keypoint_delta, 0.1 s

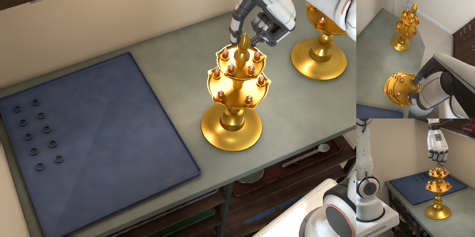R 152 819 792, -34 94 -5, 92 35 20, 13, tips 22 43 176, 22 92 178, 9 64 88, -14 61 79, -31 60 72. Base. Camera 1182, 0 82 57, 100 1 0

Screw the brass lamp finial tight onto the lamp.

R498500480516506548490496524t500509498i502489497m500500500r500500500l501500500 B500500500
